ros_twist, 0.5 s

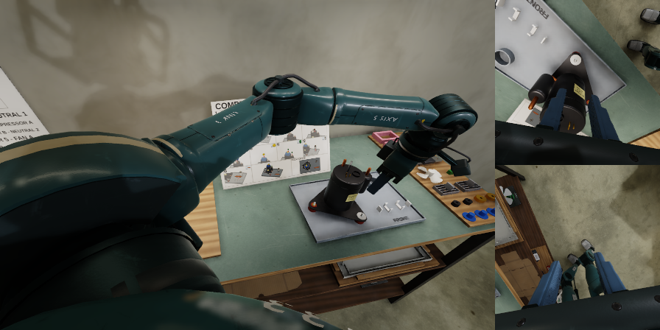R 366 -329 278, -1 0 -100, -57 -82 0, 48. L 568 112 173, 1 18 -98, -100 0 -1, 33. Base. Head 48 41. Camera 85 62 553, 50 56 -66, 75 -67 0

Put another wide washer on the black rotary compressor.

right_twist: {linear: {x: 0.000, y: 0.000, z: 0.000}, angular: {x: 0.00, y: 0.00, z: 0.00}}
right_gripper: {position: 0.048}
left_twist: {linear: {x: -0.152, y: 0.164, z: 0.027}, angular: {x: -0.05, y: 0.00, z: 0.04}}
left_gripper: {position: 0.042}
cmd_vel: {linear: {x: 0.000, y: 0.000}, angular: {z: 0.000}}
head: {pan: 0.00, tilt: 0.00}
